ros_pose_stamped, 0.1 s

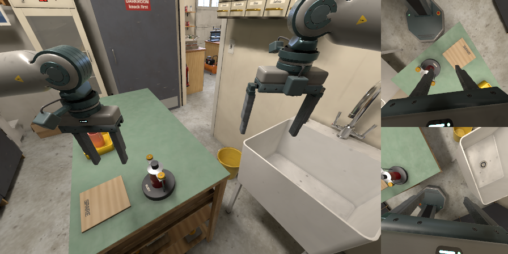R 488 -188 1180, 0 0 -100, 0 -100 0, 128. L 420 264 1099, 0 0 -100, -10 99 0, 70. Base. Camera 142 7 1437, 80 6 -60, 7 -100 0
right_pose: {position: {x: 0.4879, y: -0.1876, z: 1.1804}, orientation: {x: 1.000, y: 0.000, z: -0.001, w: 0.000}}
right_gripper: {position: 0.1280}
left_pose: {position: {x: 0.4200, y: 0.2636, z: 1.0985}, orientation: {x: -0.051, y: 0.999, z: -0.001, w: 0.002}}
left_gripper: {position: 0.0701}
base: {forward: 0.0000, left: 0.0000, turn_left: 0.000}

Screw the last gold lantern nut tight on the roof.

finished: true
